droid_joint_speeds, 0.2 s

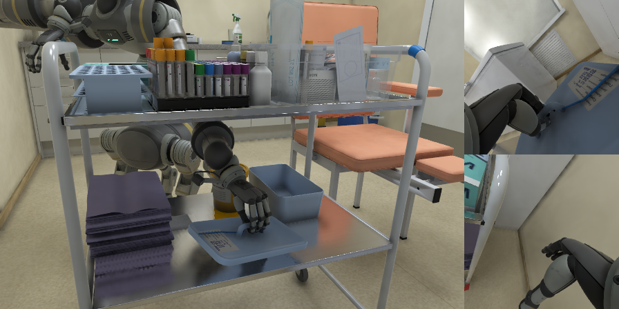R joints 143 19 -85 133 -120 107 -72, 597 28 837, -1 0 -100, 100 0 -1, 81, tips 13 -10 103, 18 89 104, 3 90 105, -11 90 102, -24 88 86. L joints 60 31 27 58 -18 -35 51, 657 700 513, 17 30 -94, -39 -85 -34, 0, tips 13 -32 103, 17 -42 104, 4 -40 105, -10 -50 102, -24 -40 92. Torso joints 19. Camera 1286 944 910, -86 -41 -31, -43 90 1

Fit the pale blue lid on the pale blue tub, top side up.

[0.00, 0.00, 0.00, 0.00, 0.00, 0.00, 0.00, 0.00, 0.000, 0.000, 0.000, 0.000, 0.000, 0.000, 0.000, 0.000, 0.000, 0.000, 0.000, 0.000, 0.000, 0.000, 0.000, 0.08, -0.01, 0.23, 0.47, -0.20, -0.83, 0.10, 1.00, 0.000, 0.000, 0.000, 0.000, 0.000, 0.000, 0.000, 0.000, 0.000, 0.000, 0.000, 0.000, 0.005, 0.004, 0.000, 0.000]
